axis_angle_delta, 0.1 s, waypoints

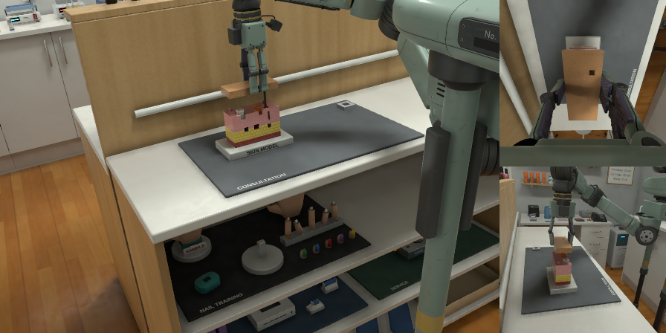R 689 262 179, 1 1 -100, -99 -16 -1, 56. Base. Camera -405 555 525, 87 -21 -45, -28 -96 -8

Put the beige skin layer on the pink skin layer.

position: -0.1 -0.4 -3.0; rotation: 0.89 -0.45 -0.02 8.1; gripper: 4.8
base: 0.0 -0.1 0.0
